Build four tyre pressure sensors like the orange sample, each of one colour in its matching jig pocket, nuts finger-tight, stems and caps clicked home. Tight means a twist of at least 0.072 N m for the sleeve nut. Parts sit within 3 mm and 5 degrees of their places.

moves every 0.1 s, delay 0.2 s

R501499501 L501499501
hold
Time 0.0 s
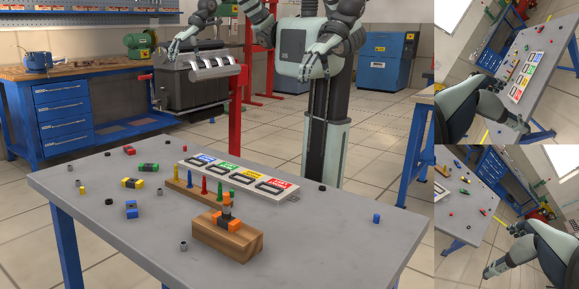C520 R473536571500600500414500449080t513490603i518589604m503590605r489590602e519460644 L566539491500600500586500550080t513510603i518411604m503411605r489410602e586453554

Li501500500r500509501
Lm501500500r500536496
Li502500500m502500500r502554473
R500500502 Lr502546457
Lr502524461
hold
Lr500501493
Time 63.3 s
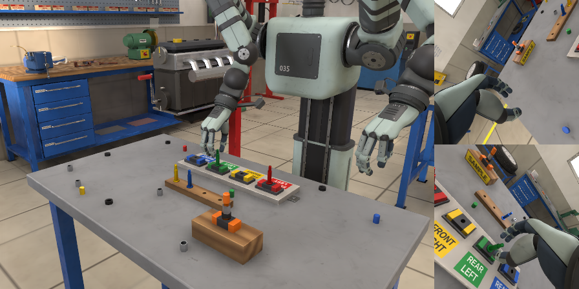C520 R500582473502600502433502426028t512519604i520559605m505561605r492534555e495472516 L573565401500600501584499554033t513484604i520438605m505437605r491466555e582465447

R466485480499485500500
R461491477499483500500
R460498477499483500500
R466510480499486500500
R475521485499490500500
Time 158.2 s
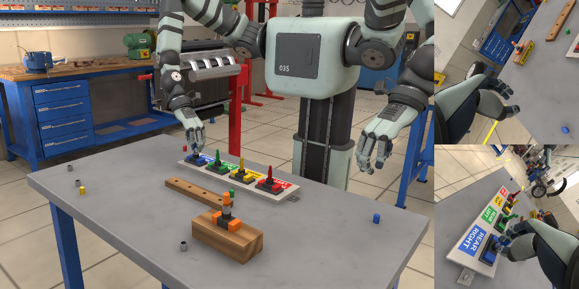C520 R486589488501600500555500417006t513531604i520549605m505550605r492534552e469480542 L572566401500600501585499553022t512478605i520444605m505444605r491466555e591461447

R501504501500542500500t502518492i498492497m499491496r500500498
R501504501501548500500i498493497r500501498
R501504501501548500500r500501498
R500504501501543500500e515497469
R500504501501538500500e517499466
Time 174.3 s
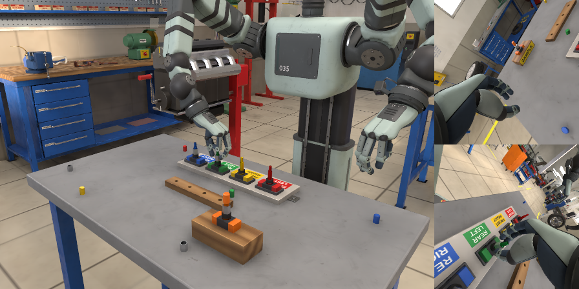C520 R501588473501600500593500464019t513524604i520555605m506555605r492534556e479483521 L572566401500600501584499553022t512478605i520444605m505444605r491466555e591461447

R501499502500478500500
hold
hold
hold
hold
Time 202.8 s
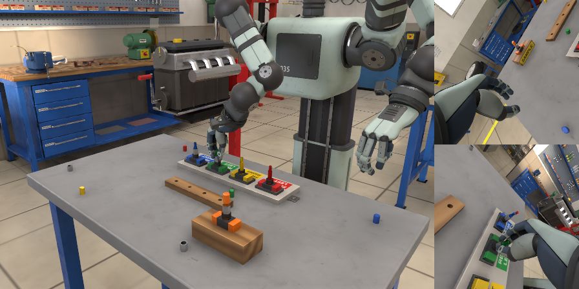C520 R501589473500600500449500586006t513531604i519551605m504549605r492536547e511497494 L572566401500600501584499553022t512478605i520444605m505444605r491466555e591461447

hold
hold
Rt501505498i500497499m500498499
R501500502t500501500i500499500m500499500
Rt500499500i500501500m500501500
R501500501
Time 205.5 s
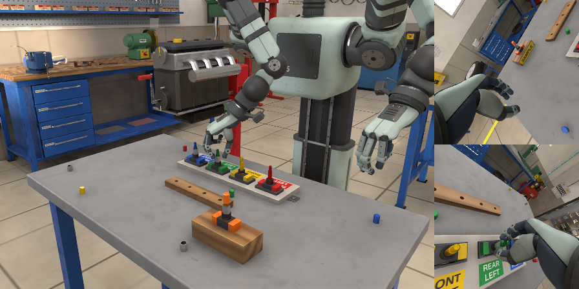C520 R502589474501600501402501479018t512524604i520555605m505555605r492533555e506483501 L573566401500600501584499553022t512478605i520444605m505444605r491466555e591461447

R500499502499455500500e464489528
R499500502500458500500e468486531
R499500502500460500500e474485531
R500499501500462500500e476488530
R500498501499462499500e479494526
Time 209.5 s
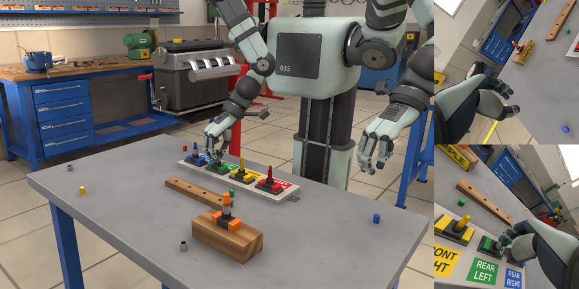C520 R502590474500600500409500458004t508532603i520548604m506550605r492535547e504484502 L573566401500600501584499553022t512478605i520444605m505444605r491466555e591461447

hold
R500502501t510513495i498495498m499491496
Rt503505499i499498500m501497499
R500500500t499499500i500499500m502503501
R500499500t498498500m501504501
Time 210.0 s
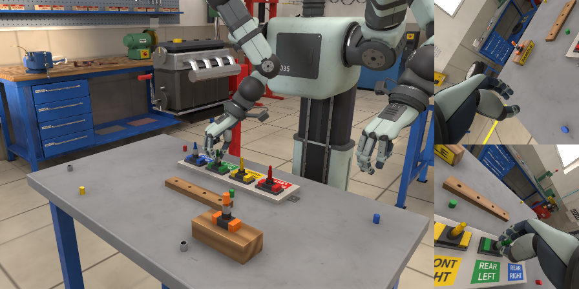C520 R502590474500600501406500467002t509533602i520550604m504547604r491536546e504485501 L573566401500600501585499553022t512478605i520444605m505444605r491466555e591461447

R500498500i500499499m501504501
R501496501t500498500m501504501
R501495502t500497500i499502499m501505500
R500496502t502493501i500506500m500506500r500499502
R500498502t504492501i499508501r500499504
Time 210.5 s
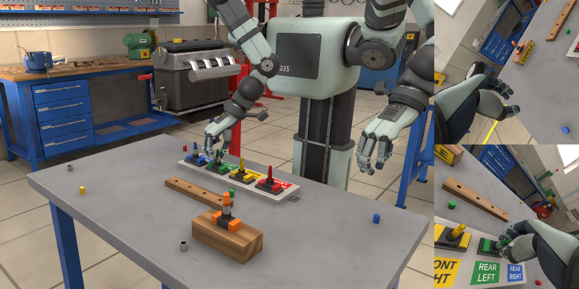C520 R502589473501600501405501467008t507530603i521551604m506552605r491536546e504484501 L572566401500600501585499553022t512478605i520444605m505444605r491466555e591461447

Ri500505501
Rt503497501r501499505
Ri500499501r501499505
hold
Rt501500500r500499503
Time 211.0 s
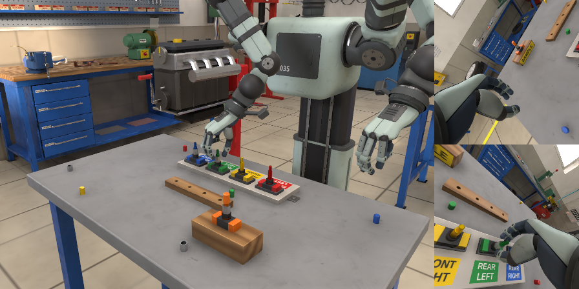C520 R502588474501600501405501467022t511522604i520558605m506557605r491535552e504484501 L572566401500600501584499553022t512478605i520444605m505444605r491466555e591461447

R500500502
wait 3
Ri500499499
R499500500499498500500t501505499i499496499m499498500
R499500500499488499500t500501500i500499500m499499500e488500506
R499500502500476499500t501503500i500499500
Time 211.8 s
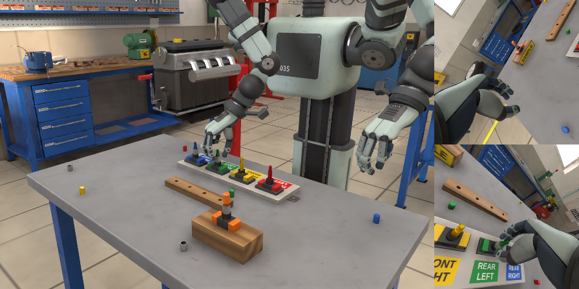C520 R502589474500600501405501467021t512522604i520556605m506557605r492533555e504484501 L572566401500600501585499553022t512478605i520444605m505444605r491466555e591461447

R500499503500466500500t501510498i500495499m500495499r500501498
R500499502500462500500t500501500i500499500m500499500r500501500
R500499502499464500500t500497500i500501500
R499499502499468500500t499493501i500503501r500500501
R499499502499480500500t500496501
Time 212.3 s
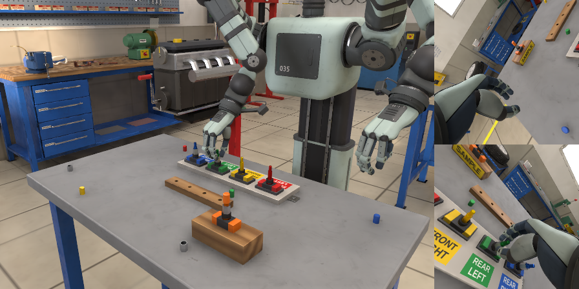C520 R502589474501600501428501431011t513529603i520552605m505553604r492534554e495482508 L572566401500600501585499553022t512478605i520444605m505444605r491466555e591461447

hold
hold
hold
hold
hold
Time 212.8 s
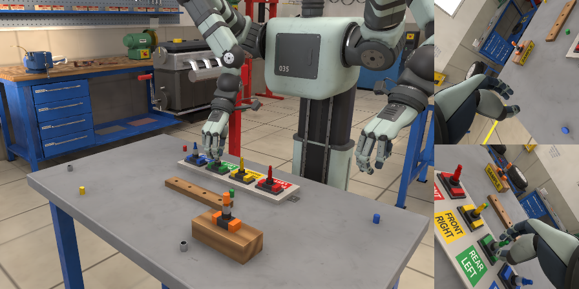C520 R502588474501600500452500412019t513523605i520555606m505555605r492534555e483482517 L572566401500600501585499553022t512478605i520444605m505444605r491466555e591461447

R500500501501500500500t500504500i500495500m500497501
R501500501t500506500i500494500m500496501
Ri500494500m500495500
R501500501i500497500
Rt500506498i499496498m500496498
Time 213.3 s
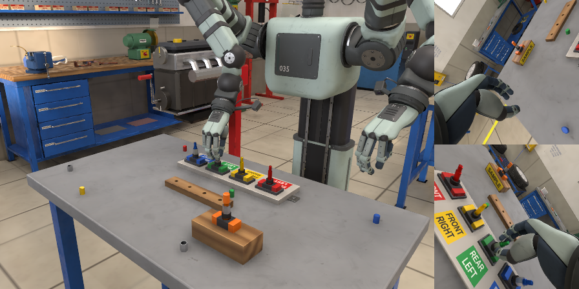C520 R502589474501600501452501412014t513526605i520552606m505553606r492534555e484482517 L572566401500600501585499553022t512478605i520444605m505444605r491466555e591461447

Rt501514495i499493497m500493497r500500498
Rt502521491i498490495m500490495
R500499501500501500500i498491497r500500497
R501500501500504500500i498491497
R501502501500507500500t502517493r500500498
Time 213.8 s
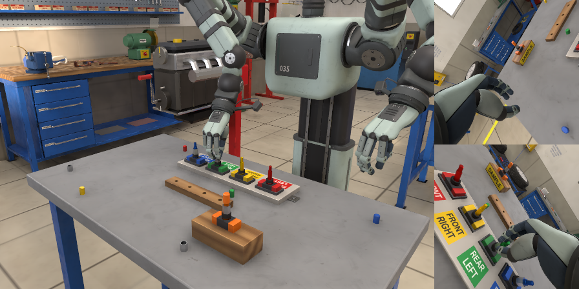C520 R502589474501600501452501412005t513531604i520548605m505550605r492534554e484482516 L572566401500600501585499553022t512478605i520444605m505444605r491466555e591461447

R501504501500511500500i498490496m499490495r500500498e511505486
R501504501500518500500r500500498e516509480
R500504501501531500500e527511472
R500504501501544500500t504518492i499493497r500500498e537512468
R500504501500550500500e536514471
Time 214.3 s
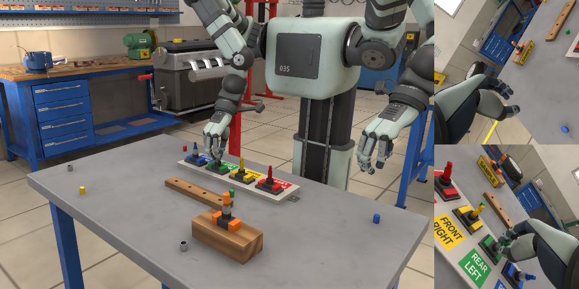C520 R502589473501600500434501425005t511531603i519546604m505550605r492534551e492484508 L573565401500600501584499553022t512478605i520444605m505444605r491466555e591461447

R500504501500548501500t508518493i499494498r500501498e527516478
R500503502500533500500
Rt511517494m500488495r500501498
R499503503500504500500
R500503502
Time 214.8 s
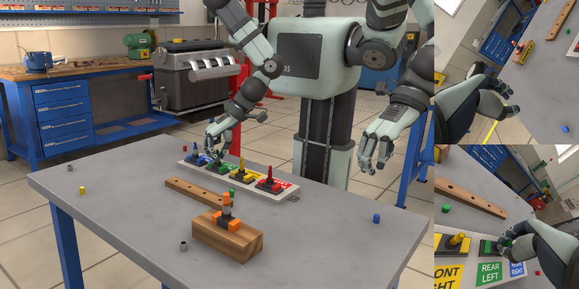C520 R502590473501600501401501485003t507532603i520545604m505551605r492535548e503489500 L573566401500600501584499553022t512478605i520444605m505444605r491466555e590461447

Rt512518493m499488494r500501499
Rt510515494i498496498m499489495r500501500
R500503502t504506498i499498499m500495498
R500502502t499500500i500499500m501500500r500499500
R500501502t500499500i501500500m501501500r500499500
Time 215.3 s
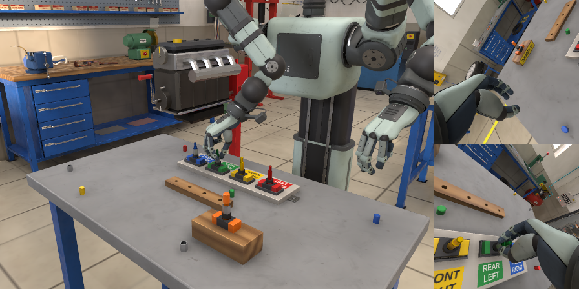C520 R502590473500600501401500486003t508532603i520545604m505551605r492536547e504489499 L573566401500600501585499553022t512478605i520444605m505444605r491466555e591461447

R500500502i500501500m500501500e503496500
R500498502t501500500i500502500m500501500e506493501
R500496502t501498500i500503500m500502500e506492501
Rt502494500i501509500m500506499r500499502e504495501
Rt504492501i500511501m500506500r500499504
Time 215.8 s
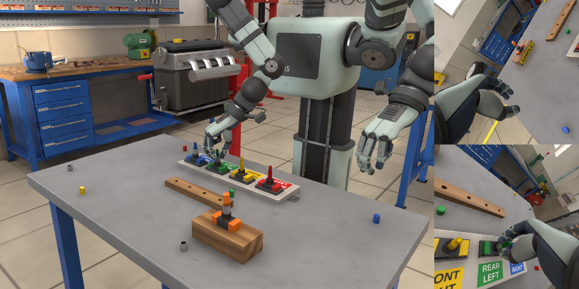C520 R502589473501600501401501486007t507529603i520546604m506553605r492535547e505487499 L572566401500600501585499553022t512478605i520444605m505444605r491466555e591461447

Rt504494501i499509501m499504500r500500506
Ri499504501m499500500r500500506
R500499501t502498500i499502500m500499500r500499505
R500493502t501497500i500503500m500501500r500499503
R499485502
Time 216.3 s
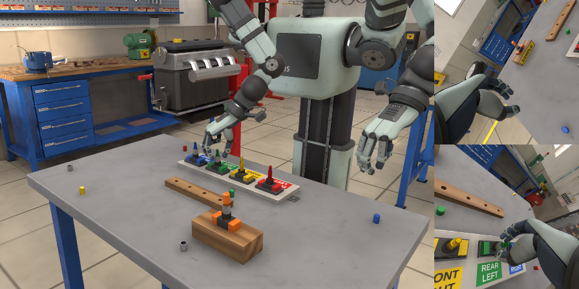C520 R502589473501600501401501486023t511522604i520557605m505559605r492535552e506486500 L572566401500600501584499553022t512478605i520444605m505444605r491466555e591461447

R492477503500498500500
R482473504500496500500
R467481505500493499500
R454493506500489499500
R446501507500487500500
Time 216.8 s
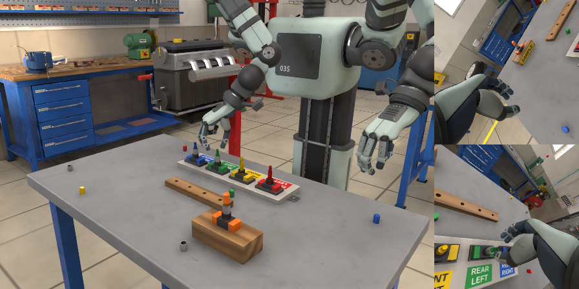C520 R497579474501600501402501482027t512519604i520560605m505560605r492534555e500477508 L573566401500600501585499553022t512478605i520444605m505444605r491466555e591461447

R445504507499487500500
R446505507499487500500
R446505507500487500500
R446505507500487500500
R446506507500487500500
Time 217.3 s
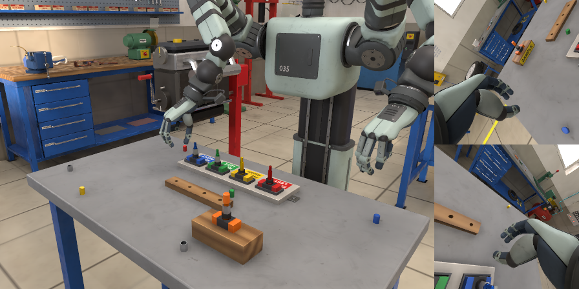C520 R470581476501600501408502461028t512519604i520560605m505560605r492534555e480478525 L572566401500600501585499553022t512478605i520444605m505444605r491466555e591461447

R446506506499487500500
R446505506499487500500
R446505506499487500500
R447504506500487500500e483520523
R447505506500487500500e485522516
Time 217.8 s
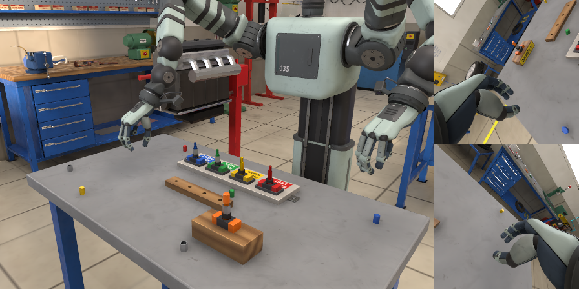C520 R444584479502600501418502443028t512519604i520560605m505560605r492534555e468483540 L572566401500600501585499553022t512478605i520444605m505444605r491466555e591461447

R447505506499487500500
R446505506499487501500
R446505506499487501500
R450509506499487500500
R454513505499488500500
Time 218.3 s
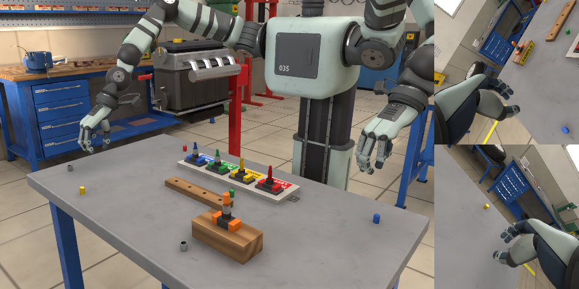C520 R413587482501600501435501424028t512519604i520560605m505560605r492534555e460497547 L572566401500600501585499553022t512478605i520444605m505444605r491466555e591461447

R469517504500493501500
R485518502500497501500
R497511501
R501503500
hold
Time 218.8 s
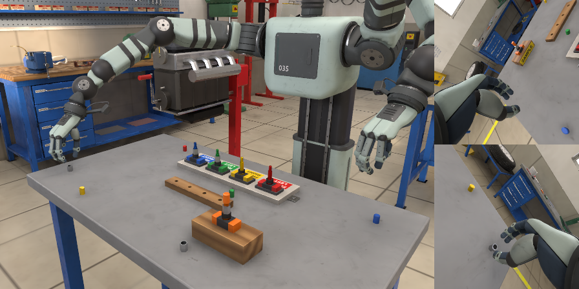C520 R396595483502600501446502416028t512519604i520560605m505560605r492534555e459511542 L572566401500600501585499553022t512478605i520444605m505444605r491466555e591461447

hold
R501500501
hold
R501501501t501502500i500498500m500497500
R502505501500501501500t501506500i500494500m500494500
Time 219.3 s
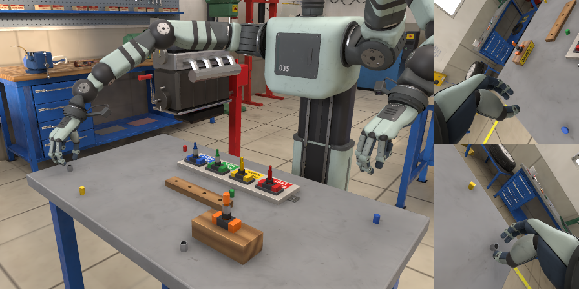C520 R396596483501600501446501416028t512519604i520560605m505560605r492534555e459513542 L572566401500600501585499553022t512478605i520444605m505444605r491466555e591461447

R503509501500502501500t500509500i500491500m500491500
R503510500t500509500i500490500m500495500
R502507500t500503500i500495500m500495500
Rt500503500i500496500m500497500
Rt500501500i500499500
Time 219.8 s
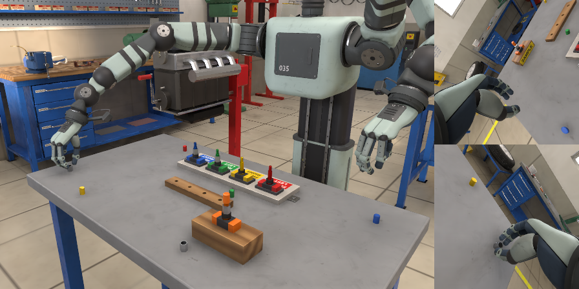C520 R396600483500600501445501417011t512528604i520551605m505552605r492534555e459515541 L572566401500600501585499553022t512478605i520444605m505444605r491466555e591461447

Rt501505498i499497499m500497498r500500499
Rt501510496i499496498m500496497r500500497
R501499501t501508497m500497498
R501496501t500508498m500496499
R503489501i499496499r500500498
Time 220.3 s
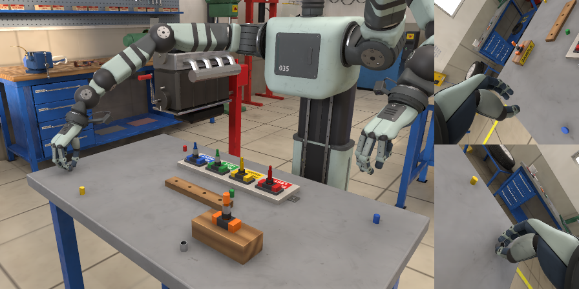C520 R396600483500600501445501417007t513530603i520549605m505550604r492534554e459515541 L572566401500600501585499553022t512478605i520444605m505444605r491466555e591461447

R508482499500498500500t500507498r500500498
R520480497500492500500r500500498
R532482495500486500500
R541486493500483500500r500500498
R545489493500481500500
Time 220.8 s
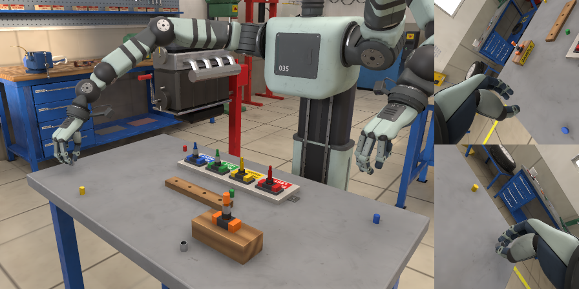C520 R401594482500600500451501413007t513530604i520549605m505550605r492534551e459506544 L572566401500600501585499553022t512478605i520444605m505444605r491466555e591461447

R546491492499481500500
R547492492499481500500r500501498
R547492492500481500500e504486502
R547491491500480500500e504488500
R546491491500480500500t500508498m500495498r500501499
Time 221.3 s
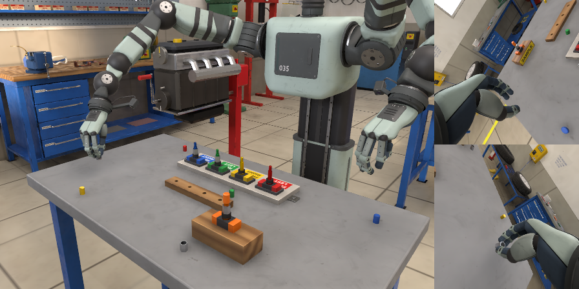C520 R424589478500600500482499402007t513530604i520549605m505550605r492534548e461495548 L572566401500600501584499553022t512478605i520444605m505444605r491466555e591461447

R546491492500480500500
R546492492500481499500r500501500
R546492492500481499500t500508497
R546492492500481500500
R546491492500481500500
